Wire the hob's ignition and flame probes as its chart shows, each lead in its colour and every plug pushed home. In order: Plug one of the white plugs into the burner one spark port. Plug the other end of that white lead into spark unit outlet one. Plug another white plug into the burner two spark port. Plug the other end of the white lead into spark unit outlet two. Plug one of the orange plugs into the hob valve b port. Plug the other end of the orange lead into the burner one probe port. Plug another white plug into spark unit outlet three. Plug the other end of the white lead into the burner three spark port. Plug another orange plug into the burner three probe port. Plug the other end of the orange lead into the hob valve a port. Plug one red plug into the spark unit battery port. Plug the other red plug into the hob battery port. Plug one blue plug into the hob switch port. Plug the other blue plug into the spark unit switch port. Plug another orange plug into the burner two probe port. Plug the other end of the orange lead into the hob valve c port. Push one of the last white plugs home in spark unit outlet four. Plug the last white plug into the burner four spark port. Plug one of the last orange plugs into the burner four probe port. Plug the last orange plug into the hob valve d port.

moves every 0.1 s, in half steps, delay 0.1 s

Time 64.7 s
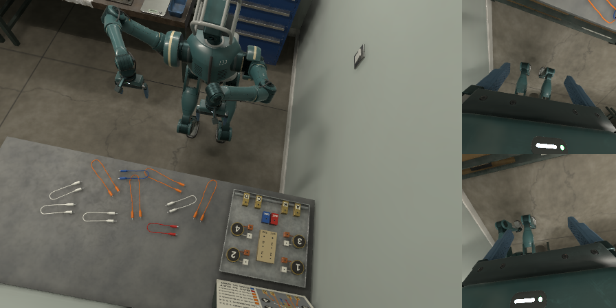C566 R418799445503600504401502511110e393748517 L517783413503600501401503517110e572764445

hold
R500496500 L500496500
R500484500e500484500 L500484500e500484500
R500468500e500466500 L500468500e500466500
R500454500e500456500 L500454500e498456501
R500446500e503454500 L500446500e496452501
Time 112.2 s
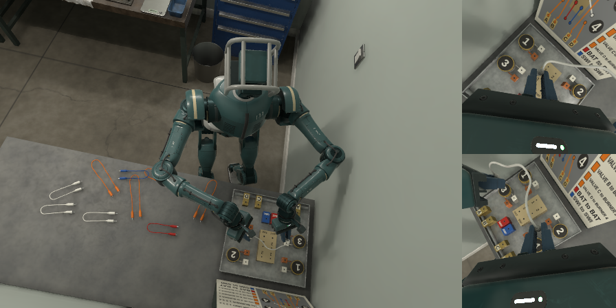C566 R562804284548584476452503413011e469771341 L603806290523584451406506467011e642763368

R503504495500504500500 L505506488500504500500
R505508490500506500500 L507512481500506500500
R506512489500508500500 L511516472500506500500
R510516487500510500500 L514522467497508500500
R511520485500512500500 L514524461497512500500
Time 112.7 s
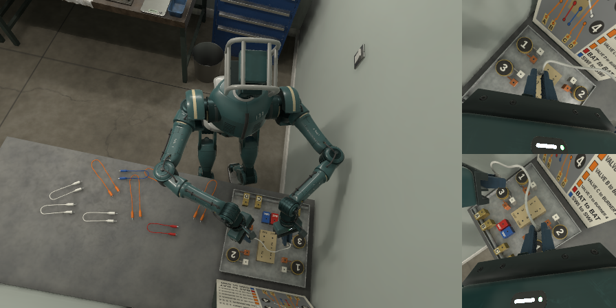C566 R563805282547584474448503415011e471771340 L605808286522584450405507470011e641765367

R512524487500514500500 L516528460500512500500
R512526487500512500500 L514530461500510500500
R511526485499512498500 L513534463497510500500
R513528484497512500500 L510534465497512500500
R514530485500510500500 L509536468500512500500
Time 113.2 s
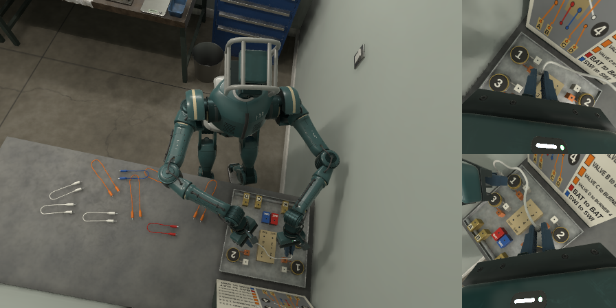C566 R566812278544584468438503421011e475774339 L609816275516583447402506480011e638770365

R515532487500510500500 L511538470500510500500
R515534487500510500500 L508540472497510500500
R517534486500510500500 L508542475497510500500
R517538486500510500500 L506544479500510500500e481518493
R514540488500508500500 L506544479500510500500
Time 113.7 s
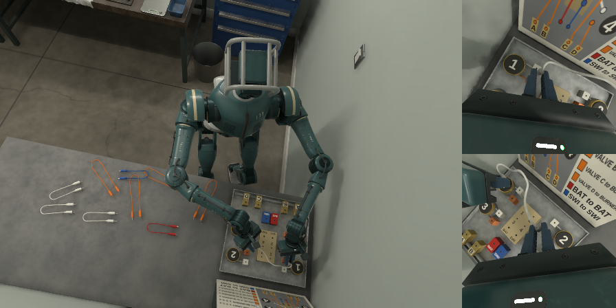C566 R570821274540584464431503428011e481777339 L612827266511583445401506490011e634777363

R513536491500506500500 L504540483500508500500
R512532492500504500500 L502534487500506500500
R510524494500504500500 L501526492500504500500
R507514496 L500518494500502500500
R504506499 L500508497500502500500
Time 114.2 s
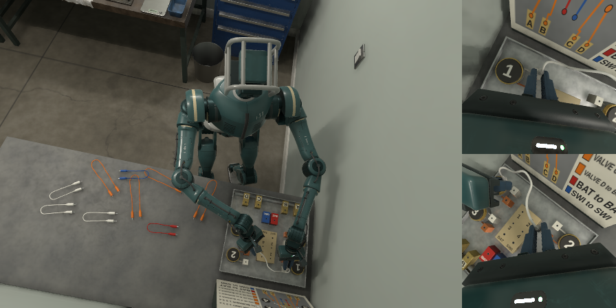C566 R573830271538584462427503432011e487781339 L613837262507583445400506497011e628782362

R500502500 L500502500
hold
hold
hold
L500502500
L500506500
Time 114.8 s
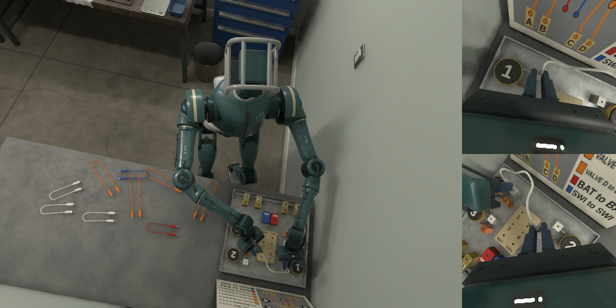C566 R574831271538584462427503432011e488782339 L613839261506583445400506498011e628783362

L500508500
L500506500
L500506500
L500508500
L500508500
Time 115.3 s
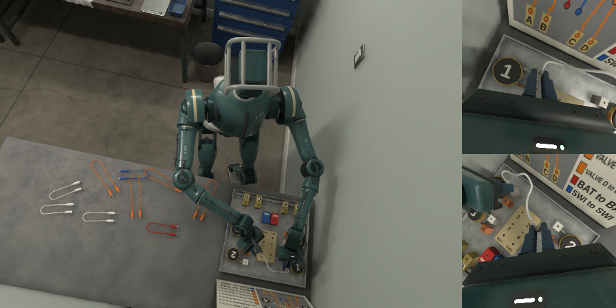C566 R574831271538584462427503432011e488782339 L613840261506583445400506498011e627784362

L500508500
L500510500
hold
L500508500
hold
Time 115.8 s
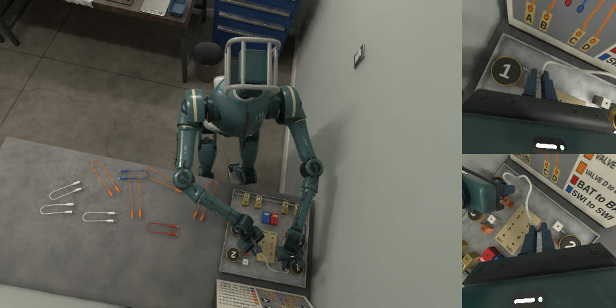C566 R574831271538584462427503432011e488782339 L613842261506583445400506498011e627785362

L500506500
hold
L500508500
hold
L500508500
hold
hold
L500510500
hold
L501510502
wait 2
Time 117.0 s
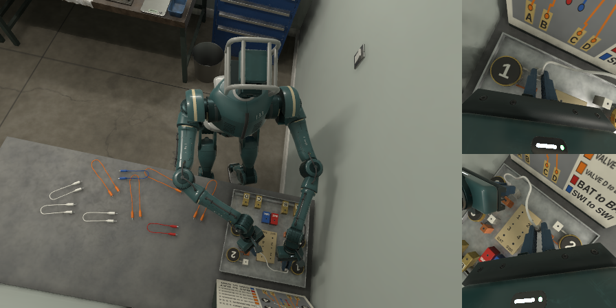C566 R574831271538584462427503432011e488782339 L613842261506583444400506498011e627785362

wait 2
L500512500500500500500
L500514500
L501516502
hold
L501518502
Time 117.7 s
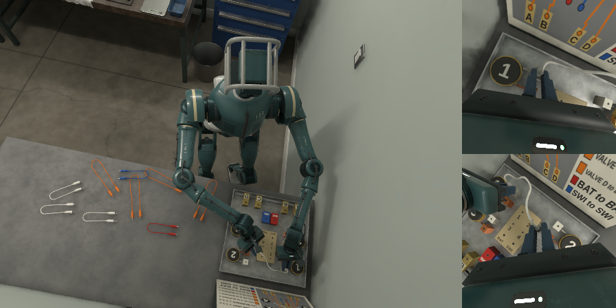C566 R574831271538584462427503432011e488782339 L613843261506582443400506498011e627785362

L501522502
L501520502502500499500
L501518502
L501520502
L501522502500500500500
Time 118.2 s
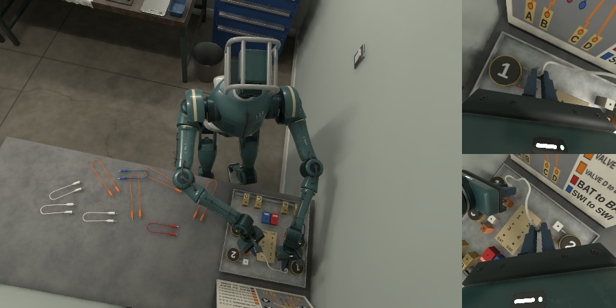C566 R574831271538584462427503432011e488782339 L613844261506582443400506498011e627786362

L501524502
hold
L501526502
L500504497500500500500
hold
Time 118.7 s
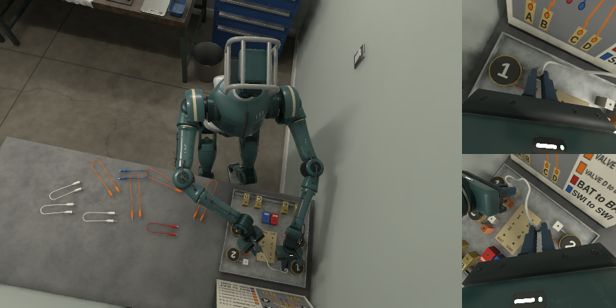C566 R574831271538584462427503432011e488782339 L613844261506581442400506498011e628786362

hold
hold
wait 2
L500502497
L502500499
hold
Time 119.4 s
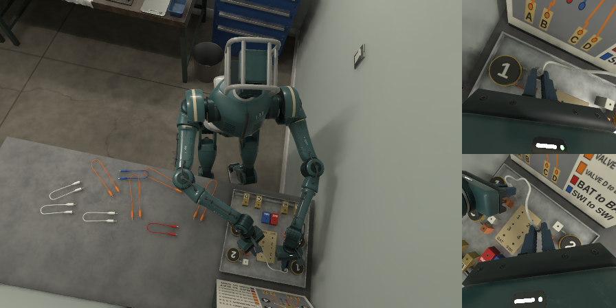C566 R574831271538584462427503432011e488782339 L613844261506581442400506498011e628786363

hold
hold
hold
hold
hold
hold
L502498499
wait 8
L502498499500500500514
hold
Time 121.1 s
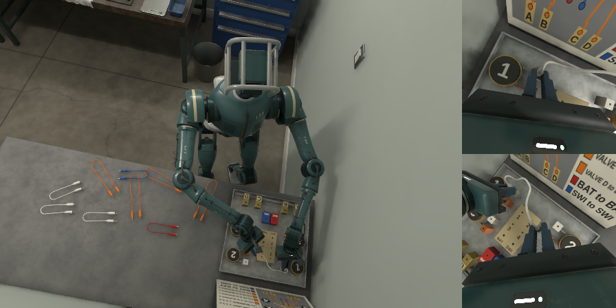C566 R574831271538584462427503432011e488782339 L613844261506581442400506498012e629786363

hold
L497502500
hold
hold
hold
L498494507
